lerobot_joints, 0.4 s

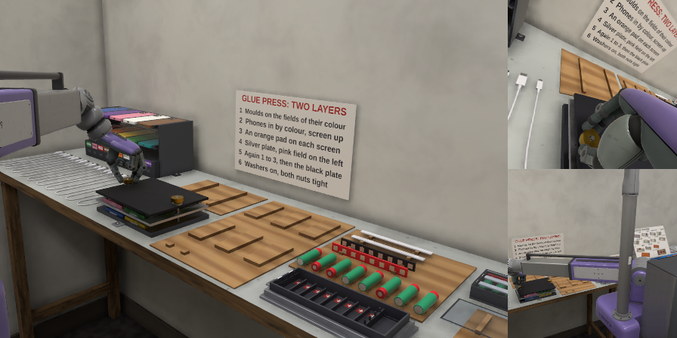R joints -47 86 259 -37 -80 84, 657 494 876, 0 0 -100, 85 -53 0, 19, tips 14 31 121, 25 61 122, 7 67 123, -8 29 64, -17 32 57. Torso joints 633. Base. Camera 0 -559 1237, 71 65 -27, 68 -74 2
{"j1.pos": -46.9, "j2.pos": 85.7, "j3.pos": 258.8, "j4.pos": -37.0, "j5.pos": -79.8, "j6.pos": 84.0, "grip.pos": 20, "thumb_x.pos": 14.4, "thumb_y.pos": 30.7, "thumb_z.pos": 121.4, "index_x.pos": 24.7, "index_y.pos": 61.4, "index_z.pos": 121.9, "middle_x.pos": 7.1, "middle_y.pos": 67.4, "middle_z.pos": 123.2, "ring_x.pos": -8.0, "ring_y.pos": 28.7, "ring_z.pos": 64.3, "little_x.pos": -17.1, "little_y.pos": 31.5, "little_z.pos": 56.5, "t1.pos": 633.0, "forward.pos": 0.0, "left.pos": 0.0, "turn_left.pos": 0.0}

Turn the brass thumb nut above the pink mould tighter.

{"j1.pos": -47.1, "j2.pos": 86.0, "j3.pos": 304.1, "j4.pos": -36.3, "j5.pos": -94.7, "j6.pos": 102.5, "grip.pos": 4, "thumb_x.pos": 23.2, "thumb_y.pos": 63.7, "thumb_z.pos": 105.2, "index_x.pos": 21.7, "index_y.pos": 48.7, "index_z.pos": 117.8, "middle_x.pos": 5.3, "middle_y.pos": 45.3, "middle_z.pos": 113.1, "ring_x.pos": -8.2, "ring_y.pos": 29.2, "ring_z.pos": 62.8, "little_x.pos": -16.4, "little_y.pos": 30.9, "little_z.pos": 58.0, "t1.pos": 633.1, "forward.pos": 0.0, "left.pos": 0.1, "turn_left.pos": 0.0}
